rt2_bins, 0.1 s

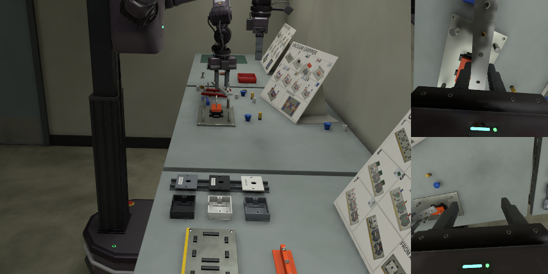R 494 -351 1155, 0 0 -100, -10 -100 0, 79. L 383 -33 965, 0 0 -100, 96 27 0, 29. Base. Camera 341 -1742 1390, -1 93 -36, 100 2 2

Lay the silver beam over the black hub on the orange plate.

0 128 128 128 128 128 128 72 124 115 127 129 128 115 255 128 128 128
